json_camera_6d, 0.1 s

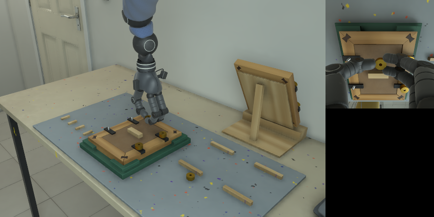R -48 37 1115, 2 90 44, 64 33 -70, 14, tips 0 -20 158, 15 16 160, -15 17 160. Base. Camera 614, -1 -90 -44
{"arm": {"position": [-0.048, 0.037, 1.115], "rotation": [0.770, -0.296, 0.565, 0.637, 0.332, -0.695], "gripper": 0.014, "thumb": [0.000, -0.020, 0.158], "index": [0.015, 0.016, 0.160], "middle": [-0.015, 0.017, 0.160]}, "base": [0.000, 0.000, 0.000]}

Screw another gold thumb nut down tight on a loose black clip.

{"arm": {"position": [-0.072, 0.028, 1.132], "rotation": [0.444, -0.405, 0.799, 0.896, 0.186, -0.404], "gripper": 0.000, "thumb": [0.000, -0.016, 0.156], "index": [0.015, 0.013, 0.159], "middle": [-0.015, 0.013, 0.158]}, "base": [0.000, 0.000, 0.000]}
